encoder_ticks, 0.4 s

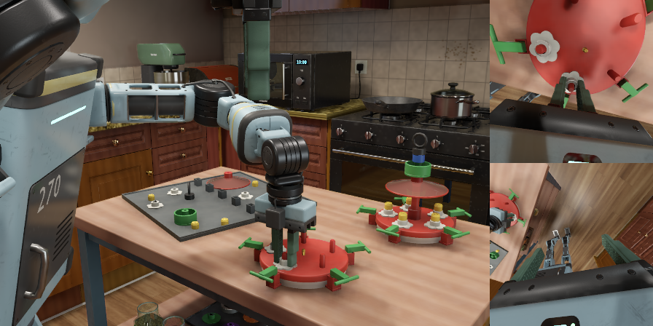R joints 140 45 -89 91 118 -115 52, 422 -266 426, 0 0 -100, 0 -100 0, 110. L joints 103 21 -102 89 88 -78 -59, 490 79 50, 1 1 -100, 80 -60 0, 20. Torso joints 490. Base. Camera 399 -795 473, 2 97 -25, 100 -2 -2
3644,2558,1035,3079,3390,739,2643,110,3217,2287,890,3057,3054,1160,1375,20,490,0,0,2048

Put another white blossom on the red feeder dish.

3644,2558,1036,3079,3390,739,2643,110,3217,2288,890,3059,3054,1160,1376,33,490,0,0,2048
